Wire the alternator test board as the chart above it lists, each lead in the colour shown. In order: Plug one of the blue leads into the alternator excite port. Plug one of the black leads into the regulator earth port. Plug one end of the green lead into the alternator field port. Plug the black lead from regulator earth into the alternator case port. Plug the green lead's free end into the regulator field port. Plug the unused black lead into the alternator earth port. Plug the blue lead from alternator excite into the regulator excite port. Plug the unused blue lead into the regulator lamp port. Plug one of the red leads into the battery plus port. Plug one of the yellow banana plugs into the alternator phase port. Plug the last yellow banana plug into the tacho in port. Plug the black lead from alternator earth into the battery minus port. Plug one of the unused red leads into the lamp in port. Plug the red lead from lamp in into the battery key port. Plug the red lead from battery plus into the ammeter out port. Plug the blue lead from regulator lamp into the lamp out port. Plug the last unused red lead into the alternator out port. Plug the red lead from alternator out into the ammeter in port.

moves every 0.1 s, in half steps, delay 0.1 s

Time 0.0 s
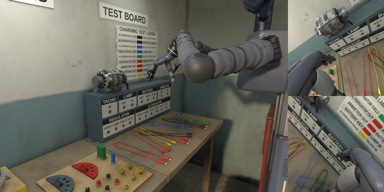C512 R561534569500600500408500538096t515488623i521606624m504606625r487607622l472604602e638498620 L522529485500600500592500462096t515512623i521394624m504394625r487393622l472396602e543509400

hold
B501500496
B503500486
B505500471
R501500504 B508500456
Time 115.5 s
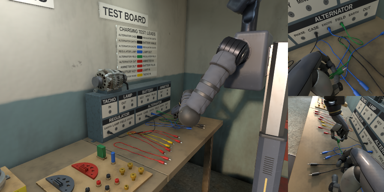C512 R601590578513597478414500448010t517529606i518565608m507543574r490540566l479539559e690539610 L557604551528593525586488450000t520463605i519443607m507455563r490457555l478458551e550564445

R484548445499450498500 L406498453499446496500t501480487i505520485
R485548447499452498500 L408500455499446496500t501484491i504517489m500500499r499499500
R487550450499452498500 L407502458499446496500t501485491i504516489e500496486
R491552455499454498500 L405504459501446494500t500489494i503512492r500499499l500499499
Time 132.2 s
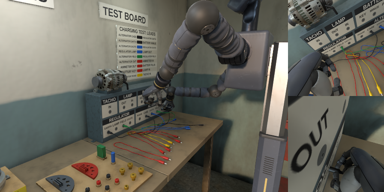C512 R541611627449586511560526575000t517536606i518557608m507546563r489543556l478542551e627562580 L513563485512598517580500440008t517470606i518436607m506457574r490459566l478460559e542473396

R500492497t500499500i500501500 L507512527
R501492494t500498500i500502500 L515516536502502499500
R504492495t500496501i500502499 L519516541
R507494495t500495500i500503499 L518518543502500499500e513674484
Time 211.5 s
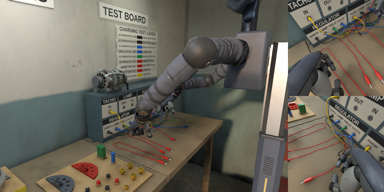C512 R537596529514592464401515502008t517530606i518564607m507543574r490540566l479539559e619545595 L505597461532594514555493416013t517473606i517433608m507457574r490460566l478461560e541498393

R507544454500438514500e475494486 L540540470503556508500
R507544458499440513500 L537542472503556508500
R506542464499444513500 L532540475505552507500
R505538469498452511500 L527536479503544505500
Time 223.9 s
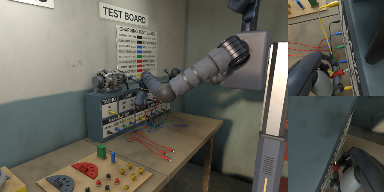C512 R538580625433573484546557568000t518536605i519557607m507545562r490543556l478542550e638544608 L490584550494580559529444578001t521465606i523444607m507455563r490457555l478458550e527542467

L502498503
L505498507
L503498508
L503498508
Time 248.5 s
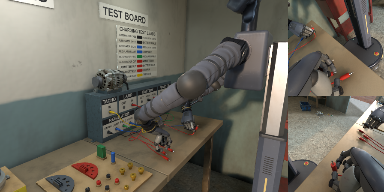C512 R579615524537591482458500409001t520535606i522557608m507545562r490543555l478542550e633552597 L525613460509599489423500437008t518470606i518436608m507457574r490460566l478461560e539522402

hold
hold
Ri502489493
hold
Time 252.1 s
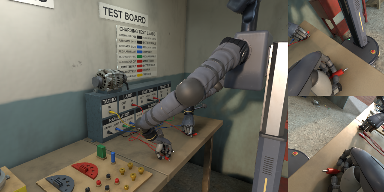C512 R577623525519598491458500409016t517525606i517569607m507544574r490540566l479540559e637554597 L526624460508599489418500443000t518463605i519443607m507457565r491459558l479461553e538529406

R498490501499500498500 L500486500
R497482502498500494500 L500480500
R494474502497500492500t500504500i500496500 L502476499m500499499r500498499l500499499
R491468504495500489500 L500472500
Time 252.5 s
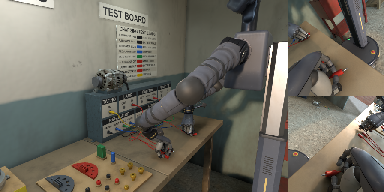C512 R576621526521597490458500409016t517525607i517568607m507544574r490540566l479540559e635553598 L526621460508599489418500443000t518463605i519443607m507456563r490458556l479460552e538527404

R489468505494500487500t500504500i500496500 L500474500
R489474505496500491500t501505498i501495498m500500499r500500499l500500499 L500484500
R493480505t501500500i500499500m499500500r500501500l500499500
Rt500502499i501496499r500500499
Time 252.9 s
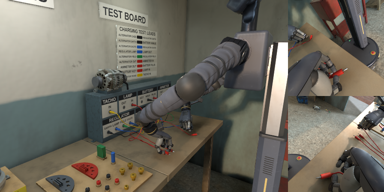C512 R574614527528595487458500409007t518531606i518563607m507544574r490540566l479540559e632551599 L526616460508599489418500443000t518463605i519443607m507455562r490457556l478459551e538524403

R500496500t501509496i502490496m500500497r500500497l500500498
Rt500499501i500501501m500500501r500500501l500500501
Ri499505502r500500501l500500501
Rm500500502
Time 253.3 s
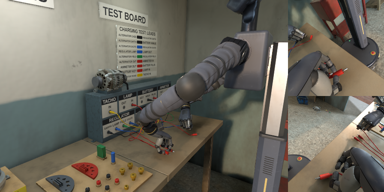C512 R574613527528595487458500409003t518534605i519559606m506544573r490540565l479539559e632551599 L526616460508599489418500443000t518463605i519443607m507455562r490457556l478459551e538525403

R500500500500498500500
R500498500500494500500
R500498500500488500500
R500496500500482500500
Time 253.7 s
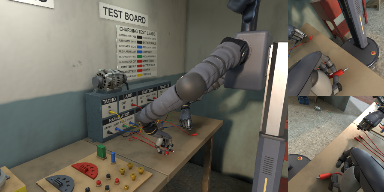C512 R574613527528595488461500408009t518530607i518564608m506544574r490540566l479539559e631551598 L526616460508599489418500443000t518463605i519443607m507455562r490457556l478459551e538525403

R500496497500478500500 Lt503476484i506525480l500499500
R502496499499478498500
R502494499499478498500
R500494500500478500500
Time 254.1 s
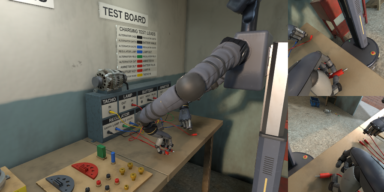C512 R575612527530595492475500403009t518530607i518564608m506544574r490540566l479539559e627550596 L526617460508599489418500443000t518463605i519443607m507455562r490457556l478458551e538525403

R500496497500476500500
R500498497500476500500
R500502497502476499500
R502504499502478499500
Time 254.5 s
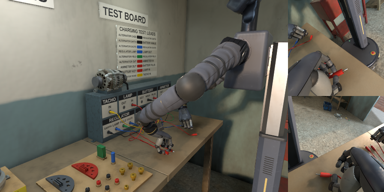C512 R575612526531595498493500400009t518530607i518564608m506544574r490540566l479539559e621549593 L526616460508599489418500443000t517463605i519443607m507455562r490457556l478458551e538525403

R503504498499478498500
R502504499499476498500
R500504497500476500500
R500504497500478500500e475490486
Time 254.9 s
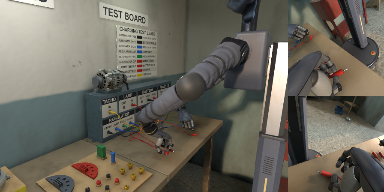C512 R575613526532595503510500401009t518530607i518564608m506544574r490540566l479539559e617548589 L526616460508599489418500443000t517463605i519443607m507455562r490457556l478458551e538525403

R502504499500480500500
R500504500502484499500
R502502499502490499500
R502500499500496500500
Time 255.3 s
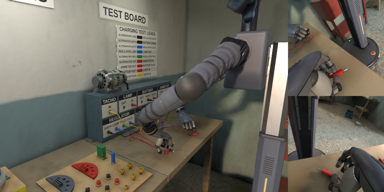C512 R575614526532595508523500403009t518530607i518564608m506544574r490540566l479539559e613547587 L526617460508599489418500443000t517463605i519443607m507455562r490457556l478458551e538525403

hold
hold
R504512499
R508524501500498500500
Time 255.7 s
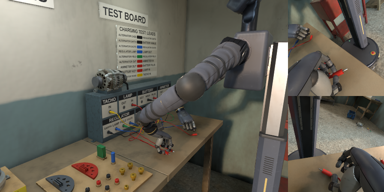C512 R575614526531595508524500403009t518530607i518564608m506544574r490540566l479539559e613547587 L526616460508599489418500443000t517463605i519443607m507455562r490457556l478458551e538525403

R511530502
R510532500
R508530501
R508526501
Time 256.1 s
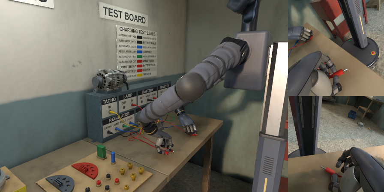C512 R577620526532595508525500403009t518530607i518564608m506544574r490540566l479539559e614550585 L526616460508599489418500443000t517463605i519443607m507455562r490457556l478458551e538525403

R507518503 Lt504477485i506525479
R504514502
hold
R502502499
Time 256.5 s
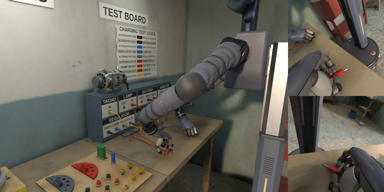C512 R578624527531595508525500403009t518530606i518564608m506544574r490540566l479539559e615551584 L526616460508599489418500443000t518463605i519443607m507455562r490457556l478458551e538524403

Rt499504500i500496500
Rt499505500i500495500
Ri500495500
Ri501495500
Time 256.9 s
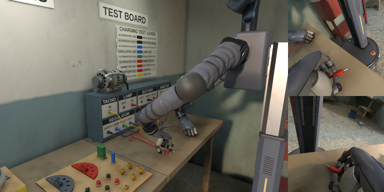C512 R578624526531595508525500403003t518534606i518560608m506544574r490540566l479539559e615551584 L526616460508599489418500443000t518463605i519443607m507455562r490457556l478458551e538525403

Rt500502498i501496498
Rt501514492i503486491m500500497r500500498l500501498
Rt503524484i505478483r500500497l501500497
Rt503521488i504481487m500500497r500500497l501501497
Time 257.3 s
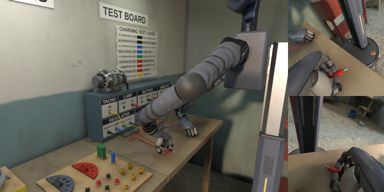C512 R578624526531595508525500403000t518535605i519557606m506544572r490540565l479539558e615551584 L526617460508599489418500443000t518463605i519443607m507455562r490457556l478458551e538525403

Rt502516491i503484491m500500497r500500497l501501497
Rt501512494i502488494m500500497r500500497
Rt501511494m500500497r500500497l500500498
Rm500500497r500500497l500500498
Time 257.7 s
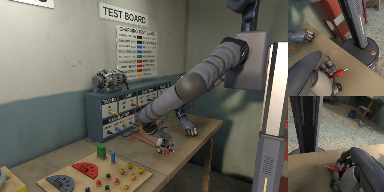C512 R578624526531595508525500403000t517536605i521557607m506544569r490540561l479540555e615551584 L526616460508599489418500443000t518463605i519443607m507455562r490457556l478458551e538525403

hold
Rt503512494i498489494m500500497r500501497l500501498
hold
R501494502t503513493i498488493m500501497l500501498
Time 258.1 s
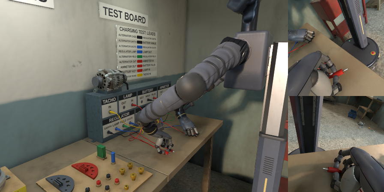C512 R578624526531595508525500403000t516536605i523556607m506544565r491541557l479541552e615551584 L526616460508599489418500443000t518463605i519443607m507455562r490457556l478458551e538525403

R501488502t504516491i499485491r499501499
R500480500t503512493i499489493l500501499
R500474500m500501499r499502499
R500472500
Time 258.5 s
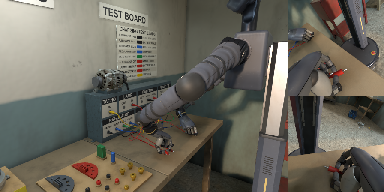C512 R579621526531595508525500403000t517535606i519557607m506545563r490542556l478542551e616550586 L526616460508599489418500443000t518463605i519443607m507455562r490457556l478458551e538525403

R500474500
R500484500
hold
hold
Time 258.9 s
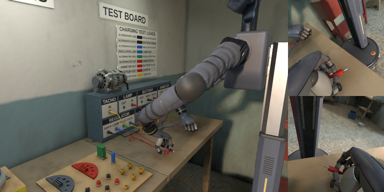C512 R579617526531595508525500403001t517535605i519557607m506545562r490543556l478542551e616549587 L526616460508599489418500443000t518463605i519443607m507455562r490457556l478458551e538525403

R501498502500502500500 L501496502498498501500
R500494503500508500500 L501494504498494501500
R497490507502516499500 L499488508498488501500
R498488511504522499500 L498484514497480502500
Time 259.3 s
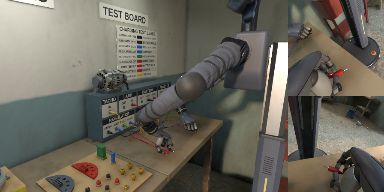C512 R578616527532594507519500402001t517535605i519557607m506545562r490543556l478542551e617549589 L526615461508599488421499439000t518463605i519443607m507455562r490457556l478458551e538523403

R497484517506530501500e521490534 L498478518495472503500
R495480521506540501500 L499472523492466503500
R494476526506548498500 L502466530491460504500
R493472532508554497500 L501464536491454504500
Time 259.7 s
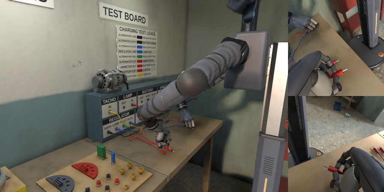C512 R577611531534594502491505401001t517535605i519557607m506546562r490543556l478542551e623547597 L526610465509598484438493422000t518463605i519443607m507455562r490457556l478458551e538519400

R490470538508560497500t501512494 L503460542490450502500
R489470544508562497500 L502456548488446501500
R492472547508562494500 L502454552488444501500t504477486i506525478
R492472552507564493500t502513493i503487492e550476541 L504454555487444499500
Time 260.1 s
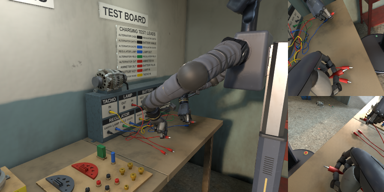C512 R575605540535593492449512415001t517535606i519557607m506546562r490543556l478542551e635544606 L526600475514597480472485405000t518463605i519443607m507455562r490457556l478458551e538514399

R491474553507564493500t501512494i502488493 L506454557486446498500
R491474553505562494500 L506456557488446496500
R491476553504562492500 L506458557489444495500
R490478556503564491500i498490494 L504460558488444494500
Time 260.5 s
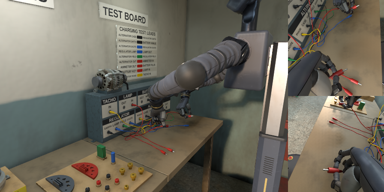C512 R573599551533592480417518448000t514536606i524555607m506545562r490543556l478542551e645539613 L528591487524595479511476403000t518464605i519443607m507455562r490457556l478458551e536515401

R491480553502564489500t505513494i497489494 L505462560488444494500
R491482553502564489500 L505462563490444492500
R490482556500564490500 L505464563491444491500
R490482556500564490500t504514493i500487492 L503466561492444489500e478534549
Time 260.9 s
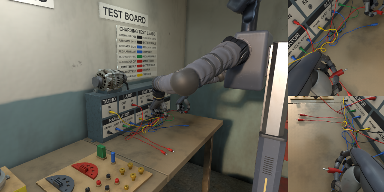C512 R571595562527590466404526491000t515536606i521556608m506545562r490543556l478542551e653537616 L529583501537592485546468418000t518464605i519443607m507455562r490457556l478458551e533523408

R489484554499562491500 L505468563492444489500e477534555
R489486554496562491500 L501468565492444489500
R490486556496564491500 L500472566495444489500
R489486554496564491500 L500474566496444488500
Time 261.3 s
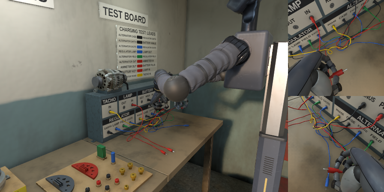C512 R568592574514588454412533535000t515536606i521556608m506545562r490543556l478542551e658536617 L530576515548587498572459444000t518464605i519443607m507455562r490457556l478458551e528530421

R488486552494564492500e508496504 L498476567498444487500
R486488554494564492500e505496504 L496478568498444487500
R484488555494564495500 L494484568498444487500
R485488552492564496500 L492488569499444488500
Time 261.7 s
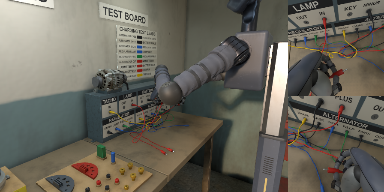C512 R564589585495585448439539569000t515536606i521556608m506545562r490543556l478542551e659536618 L529571530553583518584450478000t518464605i519443607m507455562r490457556l478458551e526537436

R485488552492564496500 L490492570502444489500
R485490552492564496500 L488496570504444488500
R482492551491562497500 L484502567504442488500
R481492553492562499500e483504497 L478508566505442489500
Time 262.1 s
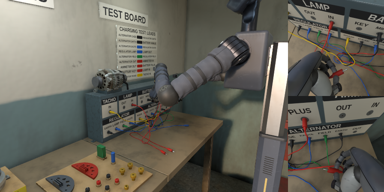C512 R560587596473582450478546586000t515536606i521556608m506545562r490543556l478542551e658538616 L526570546548577541581443513000t518464605i519443607m507455562r490457556l478458551e527543452

R479492551490564500500e481504497 L475514566508444490500
R479492551491564501500t504515492i501485491 L473518563509444491500
R477492548491562501500t505518489i502483488 L470524555509444491500e517516549
R475494544492560503500t505520487i503480486 L469528551509446491500
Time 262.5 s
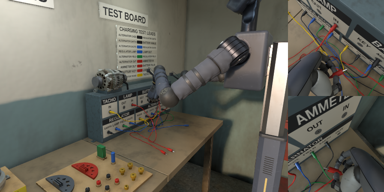C512 R554585607452579462518552584000t516536606i519556608m506545562r490543556l478542551e653540615 L519574560532571562565436540000t518464605i519443607m507455562r490457556l478458551e530547464

R476496539492554503500t505523485i505478483 L469530543508452494500
R477496533495546503500t505525483i506476481 L472528534508460497500
R478496528497536502500t505527481i507475479 L477526526506468498500
R479496522497530502500i506475479 L479524522506474498500
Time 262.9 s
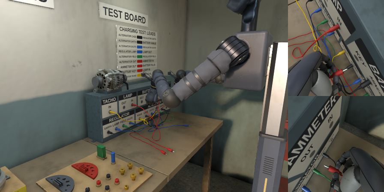C512 R548584616439576478544556570000t517536606i518556608m506545562r490543556l478542551e646542612 L512580569514567573548431554000t518464605i519443607m507455562r490457556l478458551e534550471

R483498517500520503500t504525483i506476480 L483520517503480498500
R486500512500512503500t503521487i505478484m500500499r500501499 L486514512502488499500
R491500509498506501500t502517490i504482487m500501498r500501498l500501499 L490508507503494500500
R495498506t502513493i503486491m500500499l500500499 L495504503
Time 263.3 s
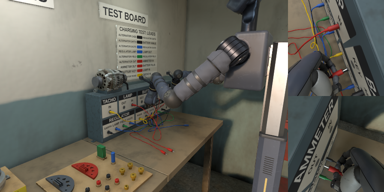C512 R545584619436575483551558564000t516536606i519556608m506546561r490543555l478543550e642542611 L509583572507565576542429557000t518464605i519443607m507455562r490457556l478458551e536551474

Rt502513493r500501500 L498502501
Rm500499501r500500501l500499501
hold
hold
R500500503 L497498500
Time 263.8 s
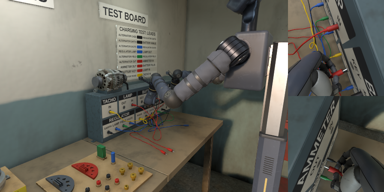C512 R545584619436575483551558564000t516535606i518556608m506545562r490543555l477542550e642542611 L509584572506565576542429557000t518464605i519443607m507455562r490457556l478458551e536551474

R496500505 L493496500499500498500t504477487i506525477
R492500506 L490496502
R492500506 L490498502
R493498507 L491500504
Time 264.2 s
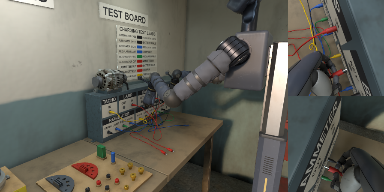C512 R543584620436575483551558564000t516535606i518556608m506545562r490543555l477542550e641542610 L507583572507565576541429557000t518464605i519443607m507455562r490457556l478458551e536550475

R493498507t501513493m500500501l501500500 L493498505500498500500
R495498506500502500500e493490505 L495498503
R496496505e496492505 L494496502
R497492507501502502500 L493494500501498502500
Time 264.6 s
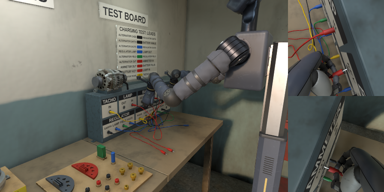C512 R542584621436575484552558563000t515535606i518556608m506545562r490544555l478542550e639541611 L505583573506565576541429558000t518464605i519443607m507455562r490457556l478458551e535550476

R499490506502502503500 L494492499502496503500
R500486507503502505500 L492488499502496503500
R496484508503502505500t502516492i504483488 L487486499502496503500
R490488510503504505500t502519489i504481485 L485488506503496505500
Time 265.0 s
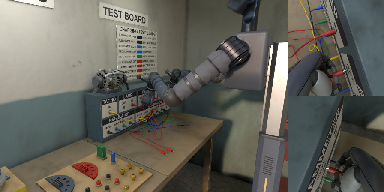C512 R542582622434574486551558564000t515535606i518556608m506545562r490544555l478542550e640541611 L505581572503565576540429558000t517464606i519443607m507455562r490457556l478458551e535550476

R482490513505506507500t503521487i505479483 L481488511505494507500e495490503
R479490515t505523485i506476480 L477490516
R479490515t506525483i506474478 L476490514502498503500
R482490513t507526482i507474476 L480490514
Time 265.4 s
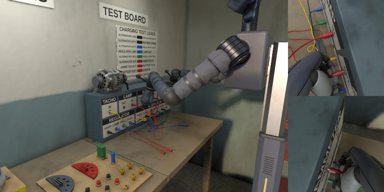C512 R540581624433573489552558563000t513536606i518557609m506545563r490544555l478542550e638540611 L502581574500564577540429558000t517463606i518442607m507455562r490457556l478458551e535548477

R480490514 L481492515
Ri507473476
hold
Lt505477482i506526481
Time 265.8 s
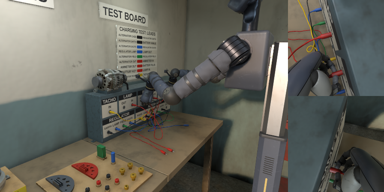C512 R539581625432573489552558563000t512537605i518558609m506545563r490544555l478542550e637540610 L501581574500564577540429558000t516462606i518441608m507455562r490457556l478458551e535548478

hold
R490494507t506519488i506477482 L487492509t504481487i505521486
R495494503t502507497i502491496 L493494505t502493496i502508496
R499494498t500499500i500501500 L500494500t500501500i500500499
R502496496t500498500i500502500 L502494499t500503501i500498500
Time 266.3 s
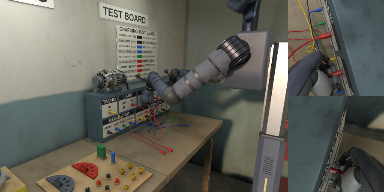C512 R539581625432573490552558563000t512537606i518558609m506545563r490544555l478542550e638540611 L501580574499563577540429558000t516462606i518441608m507455562r490457556l478458551e535549477

R503498498t500497499i500503499 L503496498t500504501i499498499
R506496498t500496500i500503499 L507494495t500504500i500498499
R508490497t502494501i499505499m500499505r500498504l500498504 L507490493t500502500
R513482498502498499500t504497501i499503500m500498507r500499503l500499503 L506482488
